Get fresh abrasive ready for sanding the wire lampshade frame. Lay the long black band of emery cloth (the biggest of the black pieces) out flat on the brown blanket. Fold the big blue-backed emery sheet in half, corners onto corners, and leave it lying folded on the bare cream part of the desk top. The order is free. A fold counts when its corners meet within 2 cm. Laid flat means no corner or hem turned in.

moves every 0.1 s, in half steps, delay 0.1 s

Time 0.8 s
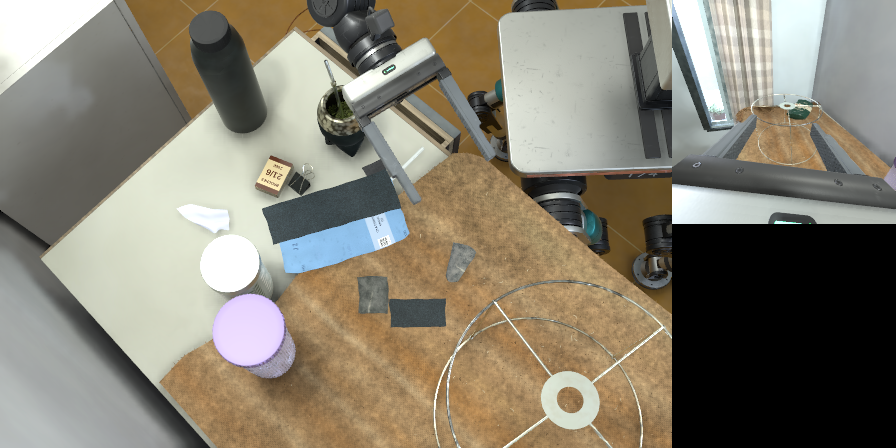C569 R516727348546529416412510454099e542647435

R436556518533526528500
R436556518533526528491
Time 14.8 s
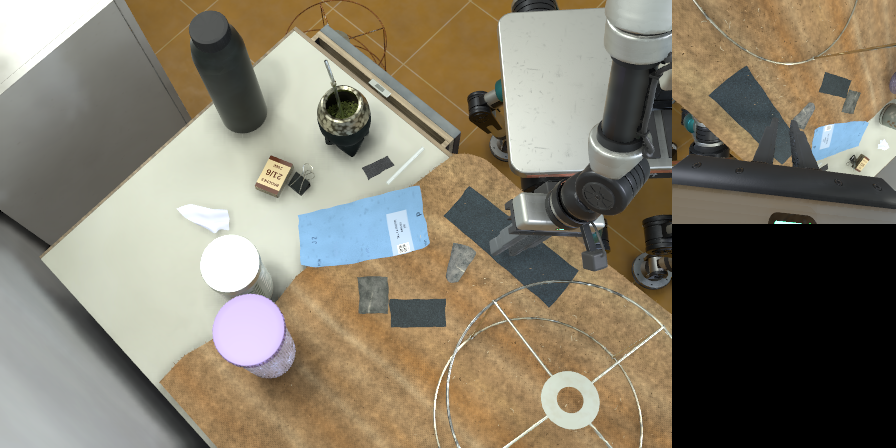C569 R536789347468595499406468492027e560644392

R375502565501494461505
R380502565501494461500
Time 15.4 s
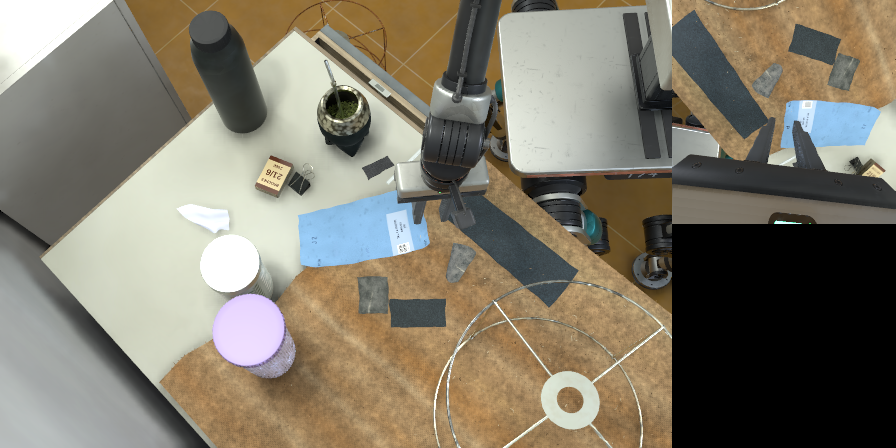C569 R509790361497600500401497489032e536659421

R479500512500498493503
R492500505
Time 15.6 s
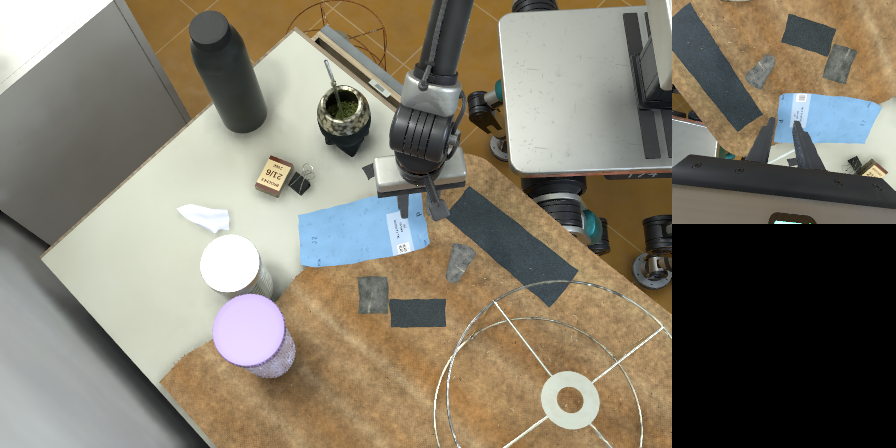C569 R506790362500600499401500488032e535661423

R498500501500500500500
hold
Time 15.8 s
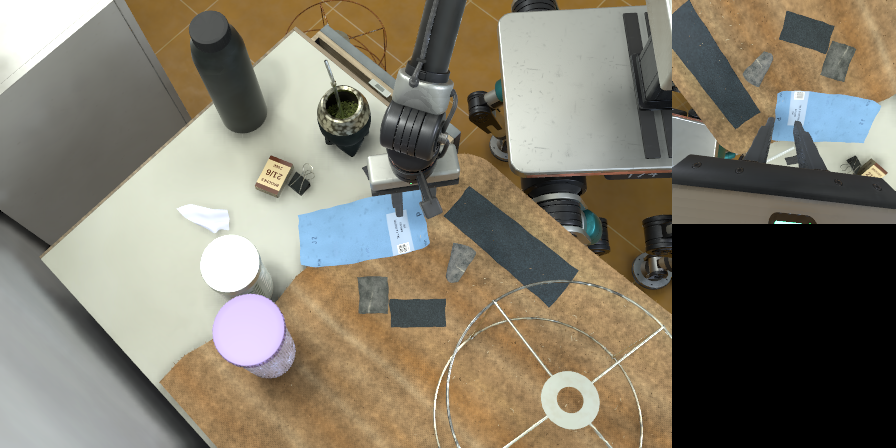C569 R506790363501600499401501487035e535662423

hold
hold
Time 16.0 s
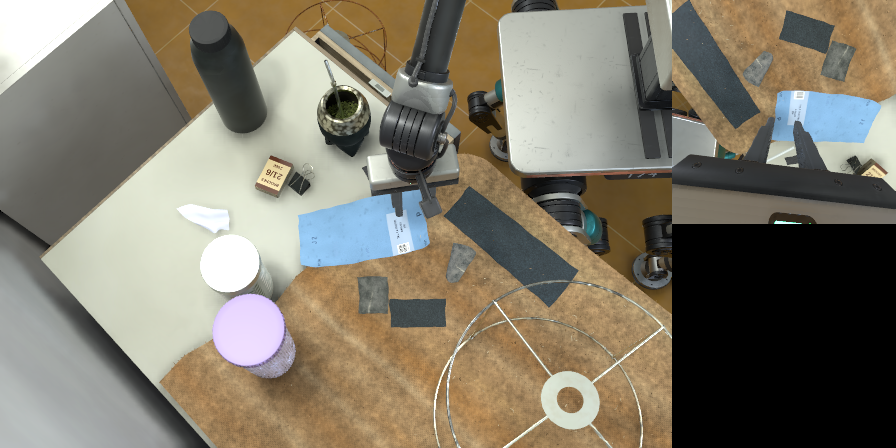C569 R506790363501600499401501488035e535661423

hold
R498516501
R498534501501500502500
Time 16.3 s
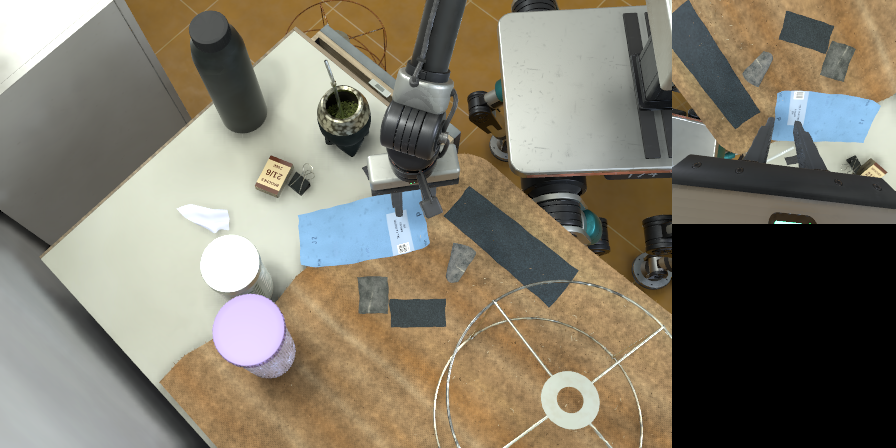C569 R506790363501600499401501488035e535661423

R496550501
R496556501
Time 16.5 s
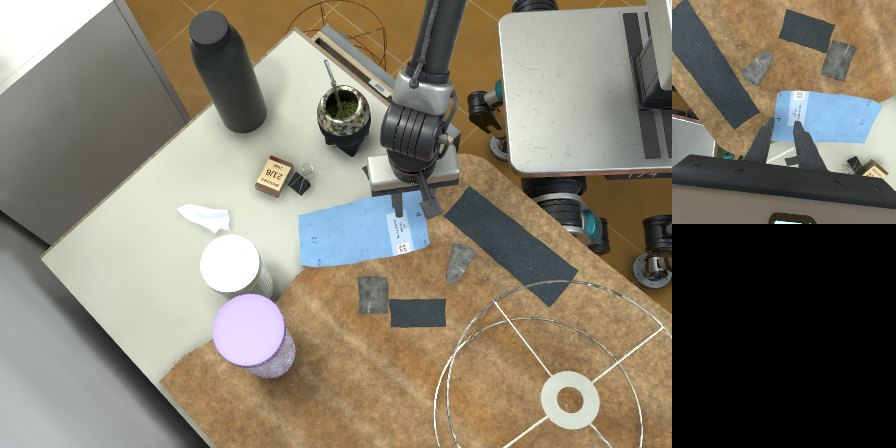C569 R505792363501600499401501487035e534664422

R496550501501500502500
R498538501
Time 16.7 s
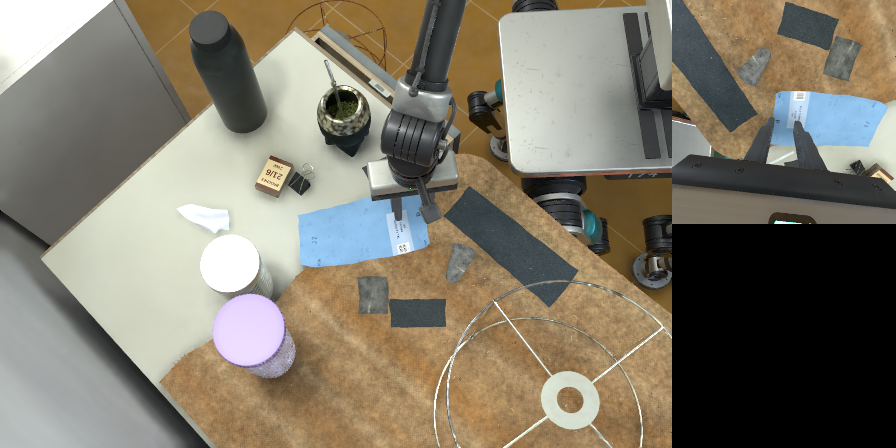C569 R505797363500600500401500488035e533667421

R500524500
hold
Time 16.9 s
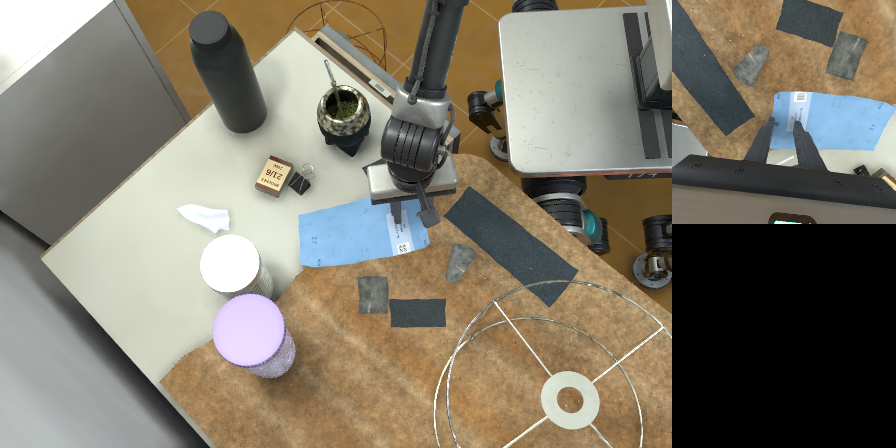C569 R505800363500600500401500488035e533668420

R500506500500500500497
hold
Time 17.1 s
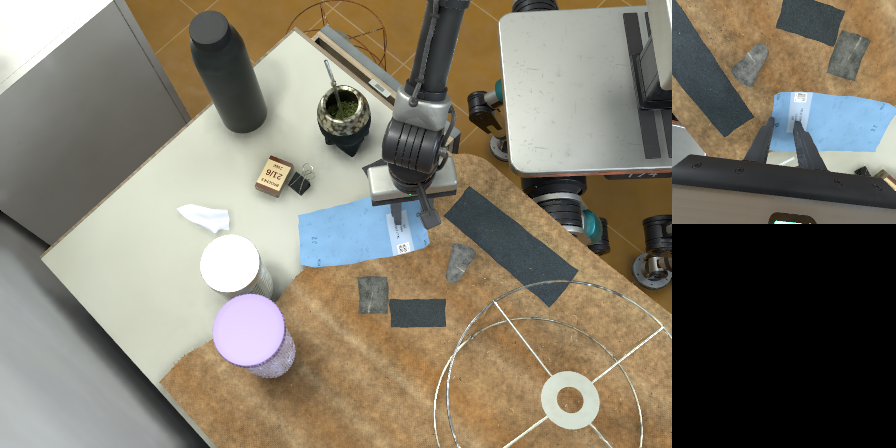C569 R505800363500600500401500487035e533668420

R500506500500500500490
hold
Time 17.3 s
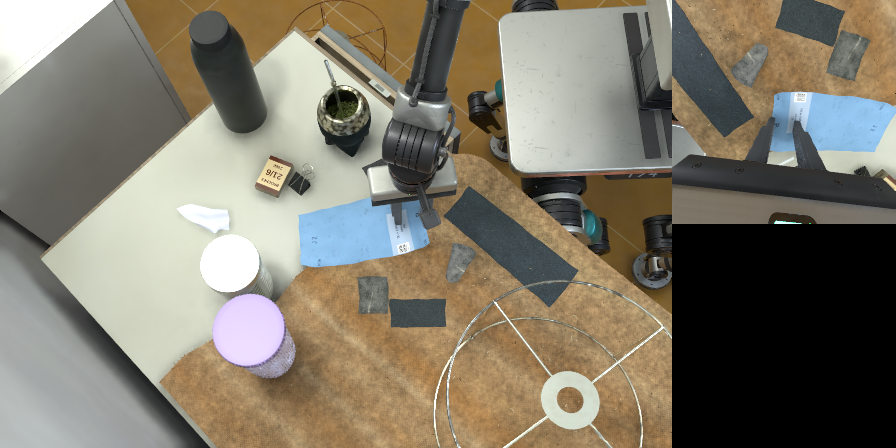C569 R505800363500600500401500487026e533668420

R501506502502500499509
hold
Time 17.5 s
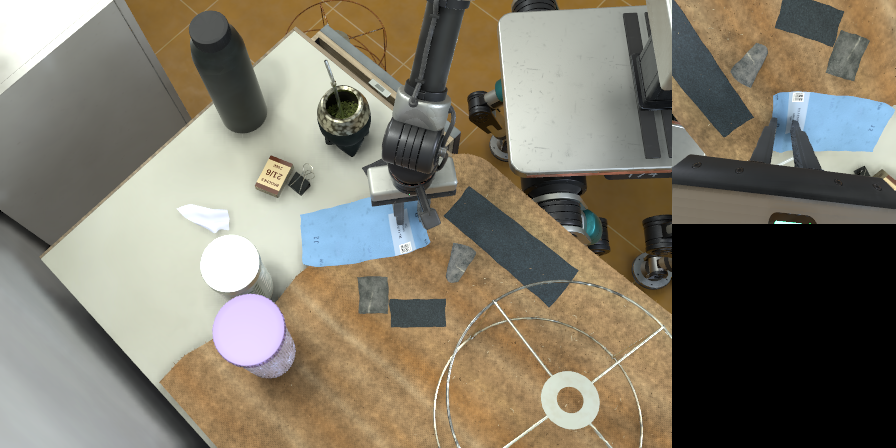C569 R505800363499600500401499487027e533668420

hold
hold
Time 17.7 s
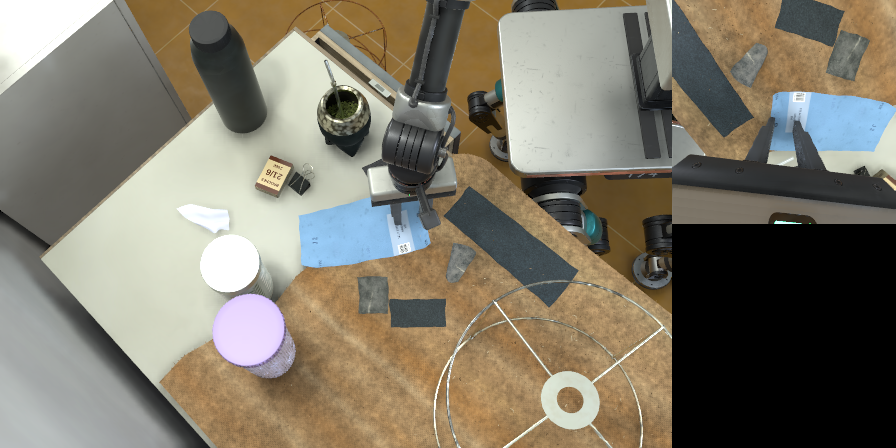C569 R505800363500600500401500487034e533668420

R501506502500500500490
R501506502500500500490
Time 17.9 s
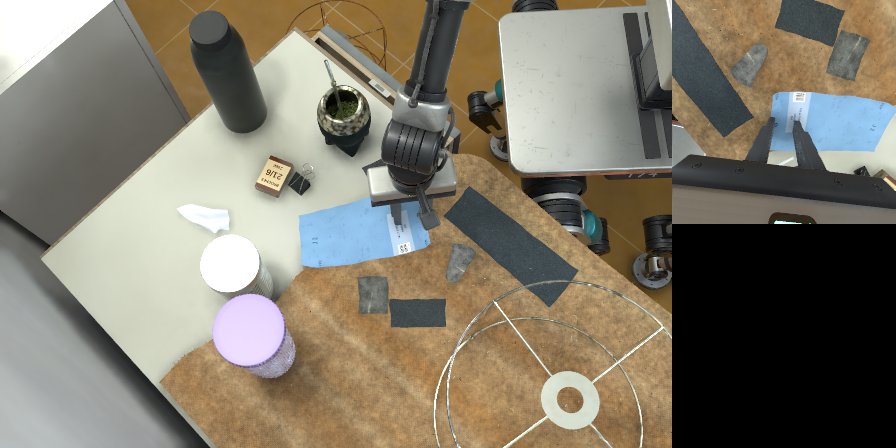C569 R505800363500600500401500487034e533668420

hold
R501506502500500500503
